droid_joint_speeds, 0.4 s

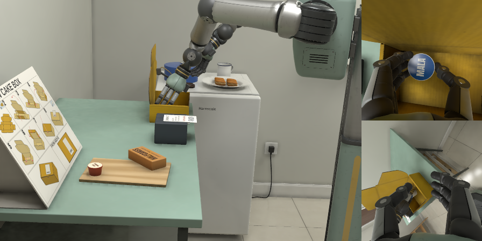R joints 91 78 -103 108 -32 4 -108, 607 -322 152, 56 46 -68, -43 -55 -72, 40, tips 0 -30 145, 23 28 147, 0 28 147, -23 28 146. L joints 97 -13 -124 68 -71 -9 -82, 627 -24 44, 44 26 -86, 27 -95 -15, 50, tips 0 34 145, 23 -26 146, 0 -34 147, -23 -29 147. Torso joints 799. Base. Camera 37 1704 559, 27 -92 -30, -96 -29 4

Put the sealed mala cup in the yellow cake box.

[0.00, 0.00, 0.00, 0.00, -0.01, 0.00, 0.00, 0.68, 0.000, 0.000, 0.000, 0.000, 0.000, 0.000, 0.000, 0.000, 0.000, 0.000, 0.000, 0.000, 0.00, 0.00, 0.00, 0.00, 0.00, 0.00, 0.00, 0.57, 0.000, 0.011, 0.001, 0.000, -0.006, 0.000, 0.000, -0.012, 0.001, 0.000, -0.006, -0.003, -0.003, 0.000, 0.000, 0.000]
